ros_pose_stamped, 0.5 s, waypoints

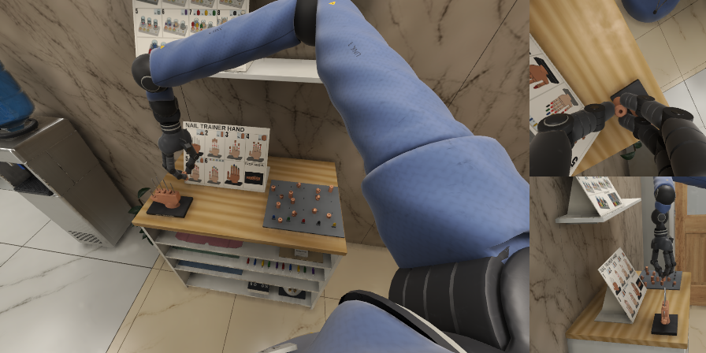R 791 -18 215, -2 4 -100, -35 94 5, 4, tips 0 -15 176, 15 12 178, -15 12 178. Head -26 43. Camera 133 -40 745, 65 -31 -69, -43 -90 0
pose: {position: {x: 0.7911, y: -0.0181, z: 0.2151}, orientation: {x: 0.178, y: -0.984, z: -0.023, w: 0.008}}
gripper: {position: 0.0042}
thumb: {thumb_x: 0.0000, thumb_y: -0.0147, thumb_z: 0.1759}
index: {index_x: 0.0152, index_y: 0.0121, index_z: 0.1778}
middle: {middle_x: -0.0152, middle_y: 0.0120, middle_z: 0.1778}
head: {pan: -0.450, tilt: 0.756}

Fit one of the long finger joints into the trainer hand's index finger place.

pose: {position: {x: 0.8513, y: 0.1056, z: 0.2414}, orientation: {x: 0.389, y: -0.921, z: -0.031, w: 0.012}}
gripper: {position: 0.0000}
thumb: {thumb_x: 0.0000, thumb_y: -0.0075, thumb_z: 0.1729}
index: {index_x: 0.0152, index_y: 0.0064, index_z: 0.1756}
middle: {middle_x: -0.0152, middle_y: 0.0065, middle_z: 0.1757}
head: {pan: -0.448, tilt: 0.756}
